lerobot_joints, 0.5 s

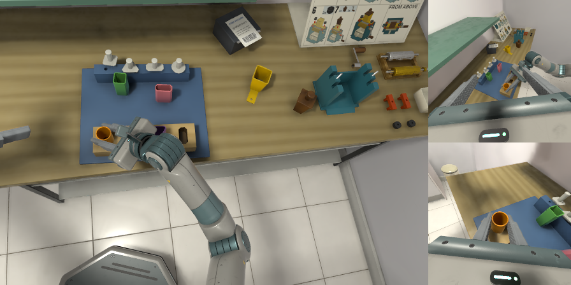R joints 39 9 -41 111 -127 80 -12, 570 135 920, 20 75 -63, 97 -25 0, 39. L joints 58 63 -13 142 -91 79 33, 492 230 1219, 64 -57 -51, -65 -76 4, 128. Torso joints 689. Base. Camera 318 -108 1773, 34 -7 -94, 22 -96 16
{"right_j1.pos": 39.1, "right_j2.pos": 9.2, "right_j3.pos": -41.2, "right_j4.pos": 110.8, "right_j5.pos": -126.5, "right_j6.pos": 79.8, "right_j7.pos": -12.5, "right_grip.pos": 31, "left_j1.pos": 58.1, "left_j2.pos": 63.2, "left_j3.pos": -12.8, "left_j4.pos": 142.1, "left_j5.pos": -90.9, "left_j6.pos": 78.7, "left_j7.pos": 32.5, "left_grip.pos": 100, "t1.pos": 688.6, "forward.pos": 0.0, "left.pos": 0.0, "turn_left.pos": 0.0}

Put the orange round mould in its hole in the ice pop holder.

{"right_j1.pos": 38.9, "right_j2.pos": 9.2, "right_j3.pos": -41.2, "right_j4.pos": 110.9, "right_j5.pos": -127.1, "right_j6.pos": 79.7, "right_j7.pos": -12.1, "right_grip.pos": 45, "left_j1.pos": 58.0, "left_j2.pos": 63.2, "left_j3.pos": -12.8, "left_j4.pos": 142.1, "left_j5.pos": -90.9, "left_j6.pos": 78.7, "left_j7.pos": 32.5, "left_grip.pos": 100, "t1.pos": 688.6, "forward.pos": 0.1, "left.pos": 0.0, "turn_left.pos": 0.0}
